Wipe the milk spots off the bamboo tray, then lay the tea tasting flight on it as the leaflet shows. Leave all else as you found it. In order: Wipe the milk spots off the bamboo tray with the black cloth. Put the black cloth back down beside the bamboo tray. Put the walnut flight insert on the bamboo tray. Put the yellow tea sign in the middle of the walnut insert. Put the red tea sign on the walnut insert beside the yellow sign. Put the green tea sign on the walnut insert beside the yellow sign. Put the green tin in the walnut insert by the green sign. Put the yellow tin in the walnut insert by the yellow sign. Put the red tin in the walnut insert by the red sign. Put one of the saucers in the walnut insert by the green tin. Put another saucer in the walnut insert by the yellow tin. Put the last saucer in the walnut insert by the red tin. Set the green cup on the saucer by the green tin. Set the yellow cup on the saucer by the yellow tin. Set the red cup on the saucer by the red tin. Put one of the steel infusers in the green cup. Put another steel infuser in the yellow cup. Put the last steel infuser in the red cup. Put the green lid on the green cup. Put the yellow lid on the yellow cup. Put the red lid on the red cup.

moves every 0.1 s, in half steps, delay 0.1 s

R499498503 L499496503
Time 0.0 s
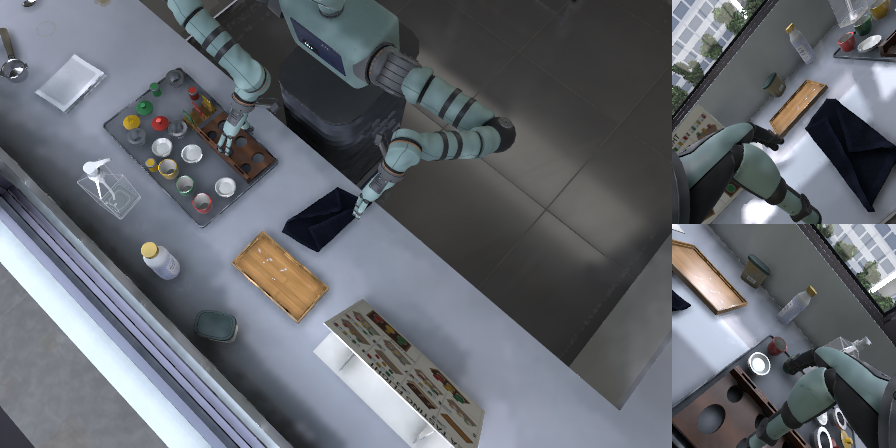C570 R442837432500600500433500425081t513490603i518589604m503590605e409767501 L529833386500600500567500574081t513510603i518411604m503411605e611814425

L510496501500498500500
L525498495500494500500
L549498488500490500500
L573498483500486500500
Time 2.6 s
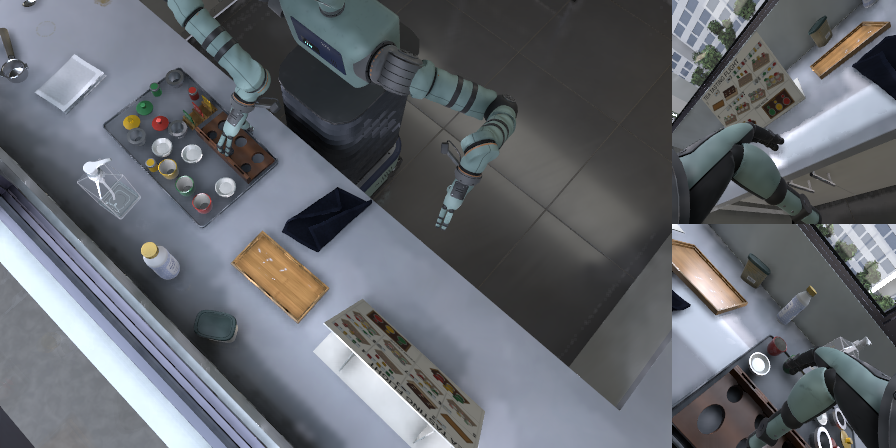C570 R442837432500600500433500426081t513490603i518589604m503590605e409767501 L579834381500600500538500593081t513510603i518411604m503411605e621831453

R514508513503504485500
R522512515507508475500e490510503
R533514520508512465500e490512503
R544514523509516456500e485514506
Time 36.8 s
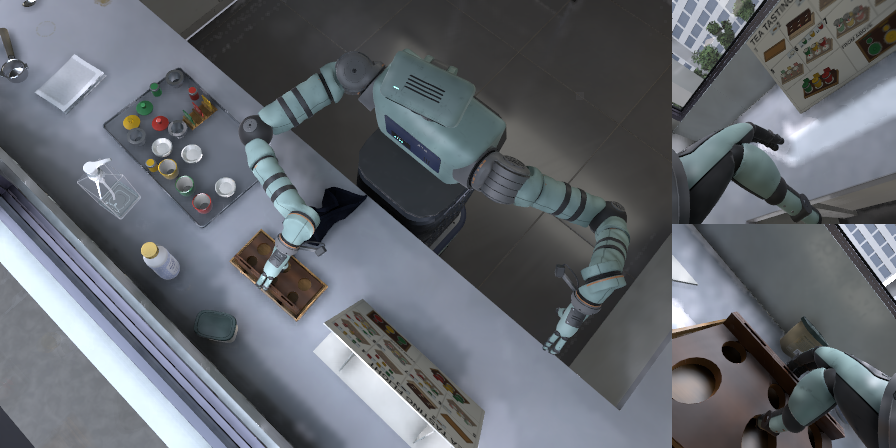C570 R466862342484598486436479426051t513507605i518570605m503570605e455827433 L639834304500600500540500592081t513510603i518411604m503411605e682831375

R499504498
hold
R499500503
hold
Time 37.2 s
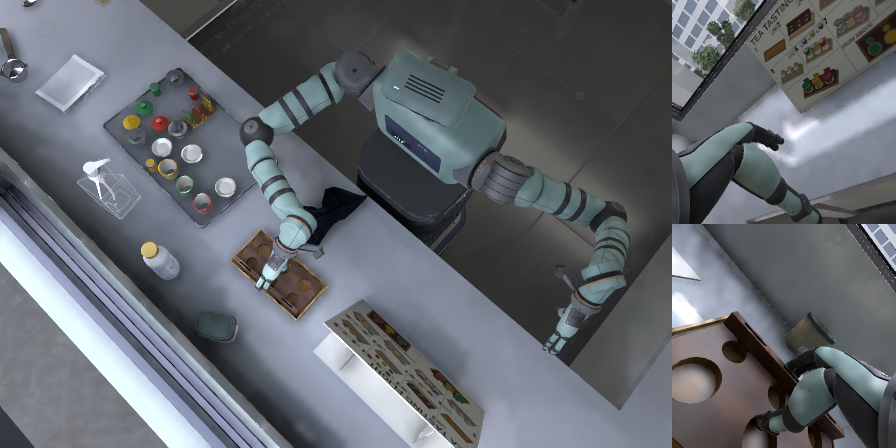C570 R466864341488599490435484425051t513507605i518570605m503570605e455827432 L639834304500600500540500592081t513510603i518411604m503411605e682831375

hold
Rt500517498i499490499m500495499
R499498503t500502500i500499500m500499500
Rt500499500i500501500m500501500
R499494503t500499500i500501500m500502500
R500482504t500499500i500502500m500503500
R502470503t500498500i500503500m500503500
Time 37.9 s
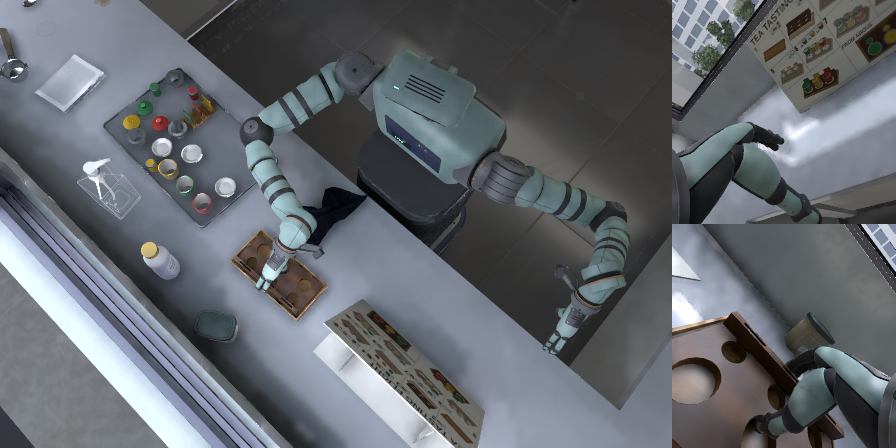C570 R466863341488599490435484425055t513504605i518572605m503572605e455826432 L639834304500600500540500592081t513510603i518411604m503411605e682831375

R501464502t500494500i500508500m500507500
R499464505t500495500
R495466515t500497500i500504500m500504500
R489470528502502499500
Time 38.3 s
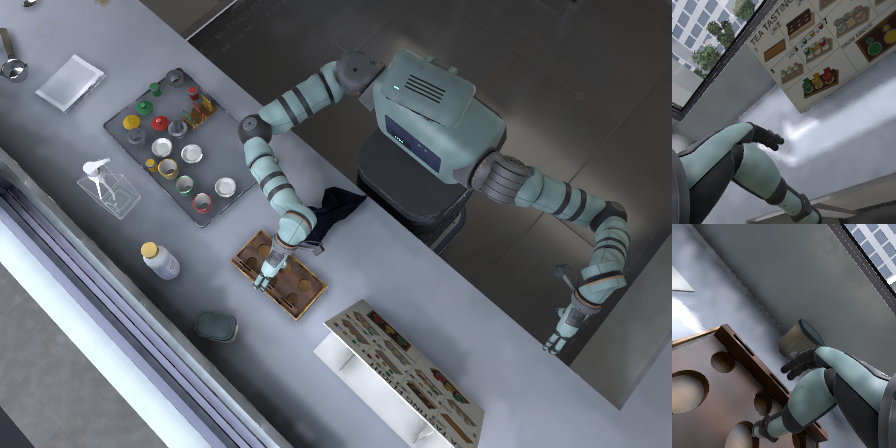C570 R466856341488599490435484425067t513499605i518579605m503579605e455823432 L639834304500600500540500592081t513510603i518411604m503411605e682831375

R479478555
R469484580501502497500t500502500i500497500m500497500e466484572
R463488593t500508500i500492500m500492500
R461490598502502496500t500511500i500488500m500488500
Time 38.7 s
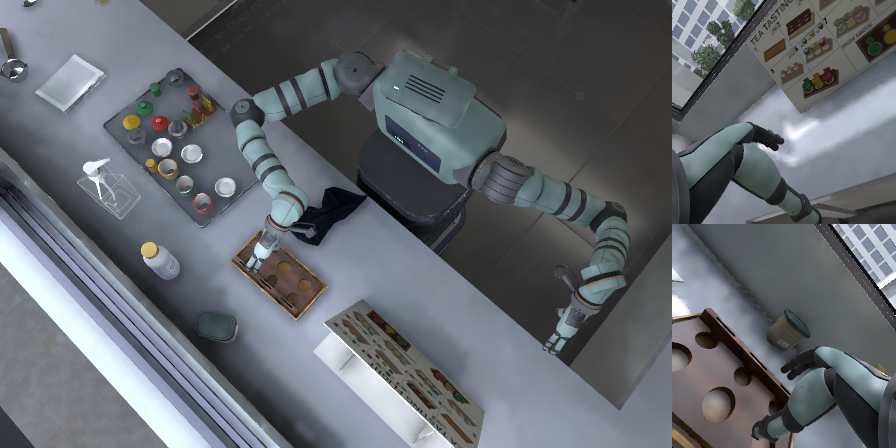C570 R460852354489599490434485426065t513500605i518578605m503578605e449820442 L639834304500600500540500592081t513510603i518411604m503411605e682831375

R462492600505502497500t500511500i500488500m500488500
R461492598t500511500i500488500m500488500
R460494599503502498500t500510500i500488500m500488500
R460494599504502495500t500510500i500495500m500495500
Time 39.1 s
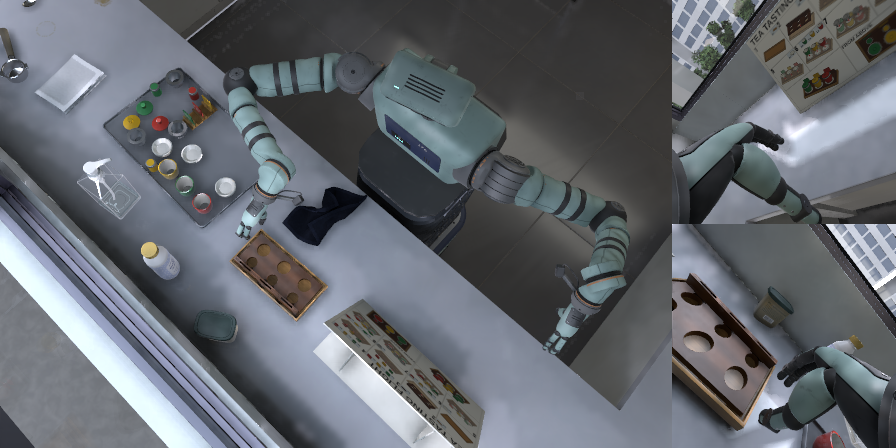C570 R452851375490599492433487427038t513513605i518563605m503563605e444816463 L639834304500600500540500592081t513510603i518411604m503411605e682831375

R460492599t500509500i500494500m500494500
R460492599502502496500t500502499i500496499m500497499
R462492600t501510497i499489497m500493498
R461492598503502498500t500501500i500499500m500499500
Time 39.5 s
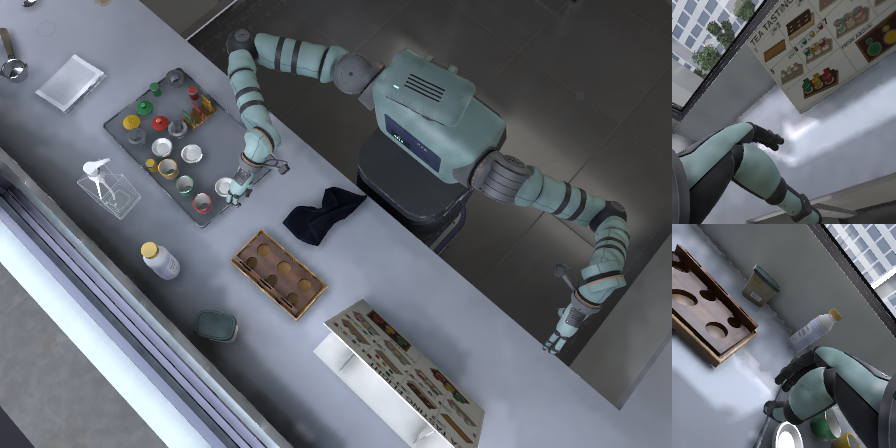C570 R443850397493599493432490427022t513521604i518555605m503556605e446809488 L639834304500600500540500592081t513510603i518411604m503411605e682831375

R461490598505502497500t501510498i500496499m500498499
R461492598t499497501i500504501m500501501
R461492598502502496500t500502500i500499500m500499500
R461490598t499496501i500503501m500501501
